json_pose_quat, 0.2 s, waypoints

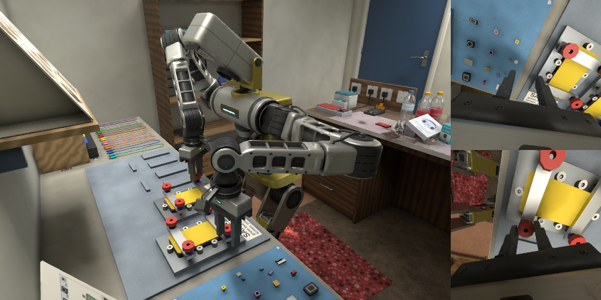R 274 27 929, 0 0 -100, 88 48 0, 31. L 373 385 966, 1 0 -100, 17 -99 0, 41. Base. Camera 648 832 1425, -48 -77 -42, -84 54 -3
{"right": {"position": [0.274, 0.027, 0.929], "rotation": [0.002, -0.508, -0.861, -0.001], "gripper": 0.031}, "left": {"position": [0.373, 0.385, 0.966], "rotation": [0.001, -0.996, -0.085, -0.003], "gripper": 0.041}, "base": [0.000, 0.000, 0.000]}

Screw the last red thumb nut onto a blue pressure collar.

{"right": {"position": [0.275, 0.026, 0.929], "rotation": [0.001, -0.373, -0.928, 0.000], "gripper": 0.046}, "left": {"position": [0.374, 0.385, 0.965]}}
